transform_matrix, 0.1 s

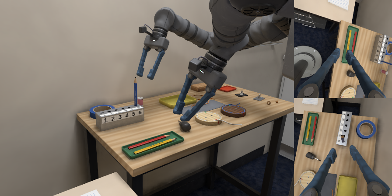R 548 -364 186, 33 33 -89, 75 -66 4, 43. L 440 -41 144, 44 -6 -89, 53 -79 32, 19. Camera 553 630 428, -1 -94 -33, -100 1 0
right matrix: 0.568 0.753 0.331 0.548 0.680 -0.656 0.327 -0.364 0.464 0.039 -0.885 0.186; gripper: 0.043
left matrix: 0.725 0.525 0.445 0.440 0.611 -0.789 -0.063 -0.041 0.318 0.318 -0.893 0.144; gripper: 0.019

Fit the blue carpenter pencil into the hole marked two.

right matrix: 0.583 0.764 0.276 0.559 0.693 -0.645 0.323 -0.359 0.425 0.003 -0.905 0.191
left matrix: 0.726 0.525 0.445 0.440 0.610 -0.789 -0.065 -0.041 0.317 0.319 -0.893 0.144
